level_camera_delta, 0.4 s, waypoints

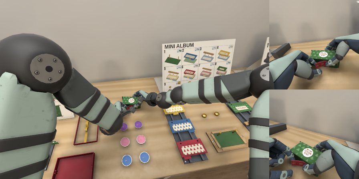R -2 499 387, -63 78 -2, -5 -1 100, 49, tips 13 8 104, 18 70 105, 3 69 105, -11 68 102. L -38 499 339, 54 76 36, 53 2 -85, 7, tips 13 -26 105, 13 -55 105, 6 -37 62, -8 -34 55. Base. Head 0 46. Camera 525, 0 72 69, 100 0 0

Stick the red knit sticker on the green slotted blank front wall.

R500501500500500500485t497510499i500494500m500497499r500499500 L493501496500500500499t500500500i500501501m500500500r500500500 B500500500
